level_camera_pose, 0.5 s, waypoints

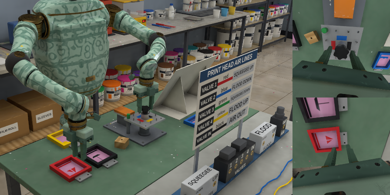R -230 729 1146, 1 100 -1, 83 -1 -56, 32. L 16 688 1491, -1 100 -1, 78 1 62, 56. Base. Camera 830, 1 39 92, 100 -3 0
R443682536501600499583499444032 L504672623499600499578501562056 B500500500

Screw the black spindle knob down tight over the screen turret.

L504672623500600500492500600056
